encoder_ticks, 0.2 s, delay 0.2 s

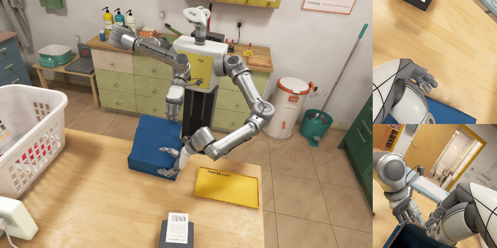R joints 112 36 -83 106 -124 79 -82, 601 80 261, 32 8 -94, 94 6 33, 0, tips 18 45 134, 25 57 136, 6 50 133, -11 56 132. L joints 67 50 -65 70 -73 50 -92, 741 78 121, -5 -93 -36, -57 -27 77, 77, tips 11 -4 134, 25 -97 135, 7 -98 135, -11 -98 131. Torso joints 699. Base. Camera 1405 398 927, -74 -24 -63, -36 93 7
3319,2456,1102,3251,639,2943,1117,0,18,45,134,25,57,136,6,50,133,-11,56,132,2812,2611,1306,2844,1219,2621,1000,77,11,-4,134,25,-97,135,7,-98,135,-11,-98,131,699,0,0,2048

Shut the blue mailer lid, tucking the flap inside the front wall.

3309,2401,1052,3380,481,3063,1295,0,22,79,117,21,37,127,6,45,130,-11,56,132,2812,2610,1306,2840,1220,2623,998,78,11,-4,134,25,-97,135,7,-98,135,-12,-98,132,698,0,0,2048
